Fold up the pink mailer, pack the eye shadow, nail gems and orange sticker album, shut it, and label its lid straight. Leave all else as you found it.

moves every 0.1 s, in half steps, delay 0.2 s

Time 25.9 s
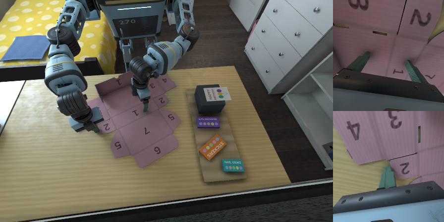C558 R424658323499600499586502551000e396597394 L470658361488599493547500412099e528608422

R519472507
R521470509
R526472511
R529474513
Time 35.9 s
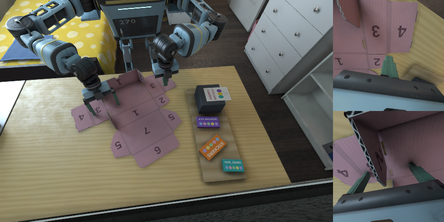C558 R430658351516595472586501552110e355594404 L502646379500600500593500536000e558599430

L513558474500488500500
L505548483e493516499
L501530490e496506499
L500514494
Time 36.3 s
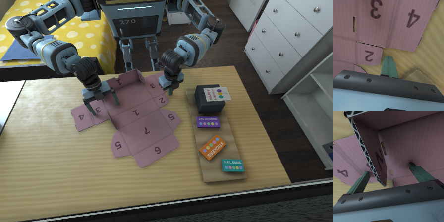C558 R430658351516595472586501552110e355594404 L508659373500600500585500552000e558605431

hold
hold
L493506490
L485504486
L481502485
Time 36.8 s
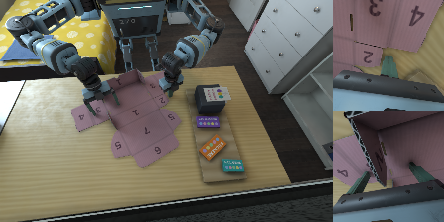C558 R430658351516595472586501552110e355594404 L508659373500600500585500552000e558605431

L483502489
L490496493
L490488493
L488480492
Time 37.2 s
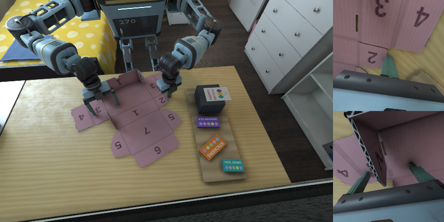C558 R430658351516595472586501552110e355594404 L506659371501600500585499552000e555605430

L486474492
L484472491
L481470488
L477470487
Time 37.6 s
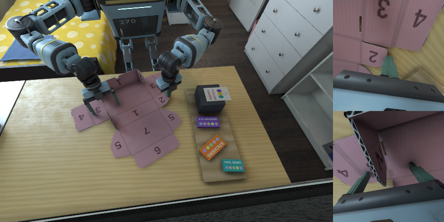C558 R429658351516595472586501552110e355594404 L505655371501600500585499552000e554602429

L476472485
L471474484
L470478483
L468482481
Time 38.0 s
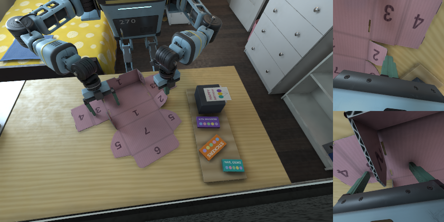C558 R429658351516595472586501552110e355594404 L502648369501600500585499552000e551600427

L467488480
L470494480
L470502480
L465510476e459494489
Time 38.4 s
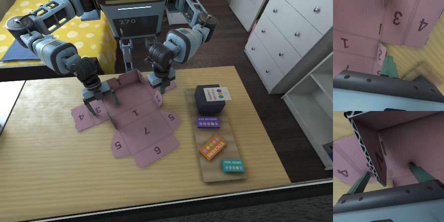C558 R429658351516595472586501552110e355594404 L495644365500600500585500552000e543597424

L460512473e452494487
L457518473e446498487
L460526473
L465532476
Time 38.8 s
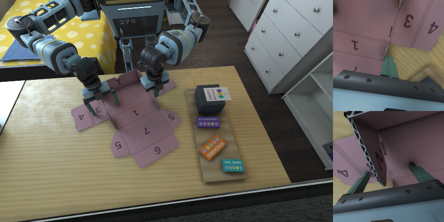C558 R429658351516595472586501552110e355594404 L488645361500600500585500552000e533596421

L471540481
L478548485
L485552486
L493538490
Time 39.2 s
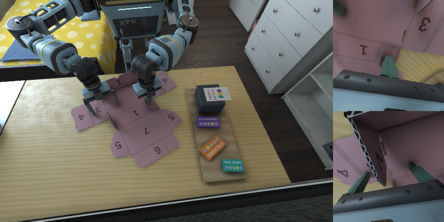C558 R429658351516595472586501552110e355594404 L480652356500600500585500552000e523599420

L498512496
L507492501
L519472507
L534456513
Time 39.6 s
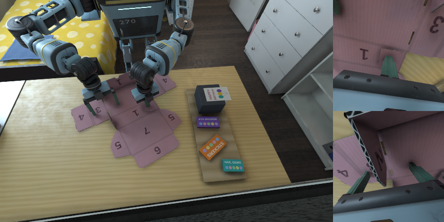C558 R429658351516595472586501552110e355594404 L479657356500600500586500552000e521601420

L544452517
L554466518
L561482514e564490514
L559500498e546490510
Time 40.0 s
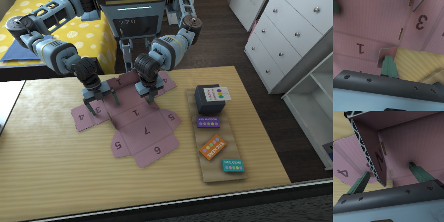C558 R429658351516595472586501552110e355594404 L487647359500600499586500552000e534598422

L552510477e517498505
L536520459e483502495
L515522449
L493524455
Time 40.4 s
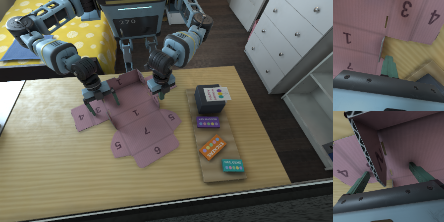C558 R429658351516595472586501552110e355594404 L499647358500600500585500552000e539597422

L479524467
L482518481
hold
hold
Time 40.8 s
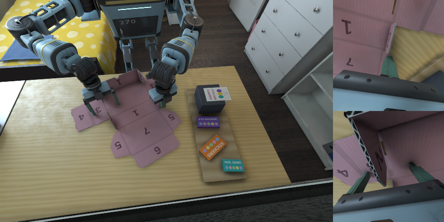C558 R429658351516595472586501552110e355594404 L498652350500600500586500552000e529597421

hold
hold
hold
L500504497
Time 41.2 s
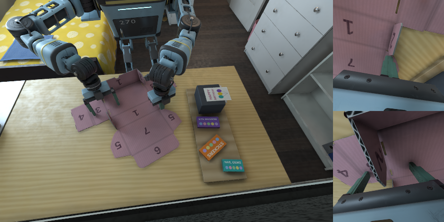C558 R429658351516595472586501552110e355594404 L497652349500600500586500552000e527598420

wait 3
L493494507
L488486516
L488480516499500499500
L490478513494500497500
L488478516491502495500
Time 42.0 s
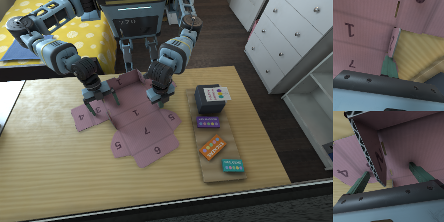C558 R429658351516595472586501552110e355594404 L496650352501600499585500552000e531597421

L486480520490502493500
L484482523490500493500
L481482526490500493500
L478486529488500492500
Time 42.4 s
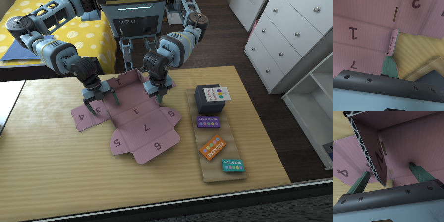C558 R430658351516595472585501553110e355594404 L494644355506599491586500552000e537595422

R499528499503504500500 L474492533488502492500
L473500538490502493500
L470504541490500493500
L471512539490500493500e504496501
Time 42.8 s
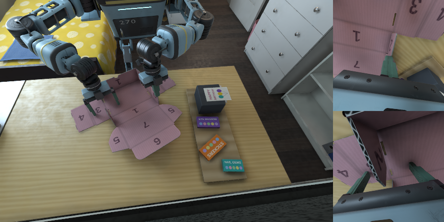C558 R430658351517595472584501553110e355594404 L490639361512597479586500552000e542592423

L473518538491500492500
L474526536496500496500
L475532532
L481536523
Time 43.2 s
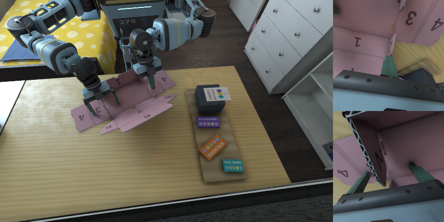C558 R430658351517595472584501553110e355594404 L486637368518594470586501552000e542591423

L485534516
L486532512
L489530509
L494524503
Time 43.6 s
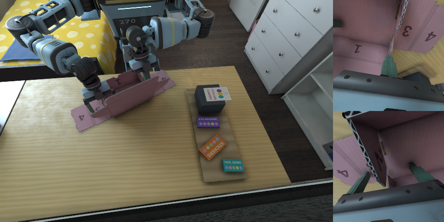C558 R430658351517594472584501553110e355594404 L480639375517594470586501552000e541592423

L498520496501502499500
hold
hold
R500518500503504500478 L500520500501498499500
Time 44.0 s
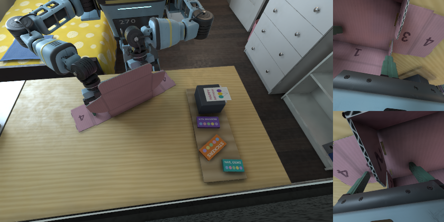C558 R430658351517595472584501553110e355594404 L479640377517594470586501552000e540593423

R499508501501504499460 L496522510501494499500
R497500503497504497500 L496526513
R499492510493502493462 L496524510
R496486513487500490500 L499518504
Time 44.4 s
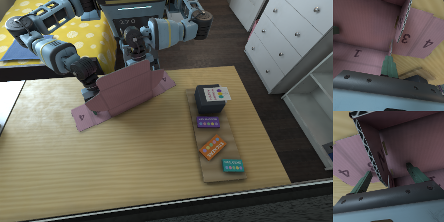C558 R429658351517594471585501553081e353594405 L478642378519594471585500553000e539594423

R493484513484500488474
R493486513483498489500
R493488513483498489492e467496524
R493490510484498491500e471498522 Le500502500
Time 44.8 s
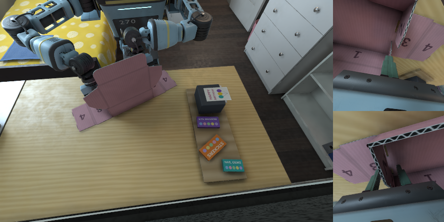C558 R428655354524589462585500553032e346595410 L477642379519593470584500554000e539594423

R495492509488500492493
R497508506493500496500
R500524500499500499497
R505522489
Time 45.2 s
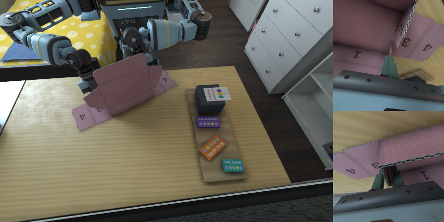C558 R427653356530583453585500553022e341595414 L477642379519593469584500554000e539593423

R512514478500500500495
R515514473
R515516476500500500487 L500516503504500501500
R509514484
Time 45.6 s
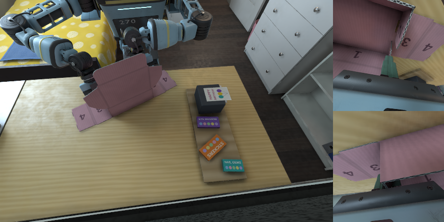C558 R429656354530583453584500553014e344596411 L477642379519593469584500554000e539593423

R504514493
hold
hold
R498516493
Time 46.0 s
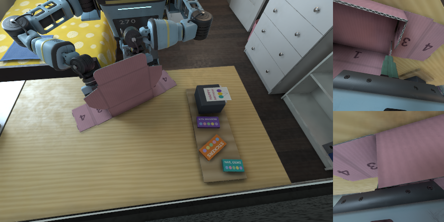C558 R430656352529583453584500554003e346597410 L478642379519593469584500554000e539593423

hold
L497512503506500503500
L497492509511500505500
L500468514517500511500
L518460525523500516500
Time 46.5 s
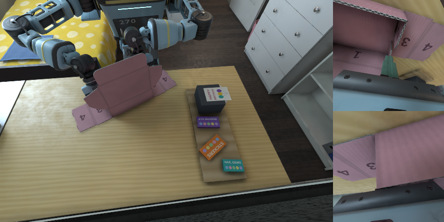C558 R431656352529583453584500554003e346597410 L477642380518594471585500553000e540593423

L537474540527500518500
L560502551526500516500
L572524554522500512500e583526537
L578536554516500509500e586526546
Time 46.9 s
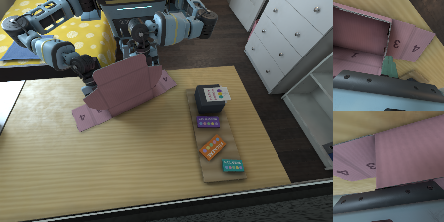C558 R431656351530583453584500554003e346597410 L481636385509599485584500554000e546593425

L578542554513500507500e584528551
L576548550510500504500e577530556
L572554543e570528557
L559560536
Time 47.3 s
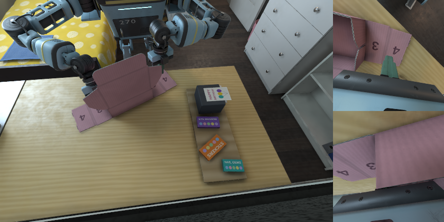C558 R431656351530583453584500554003e346597410 L500644399501600499584500554000e569601437

L543564527
L524554512
L509542503
L501524499
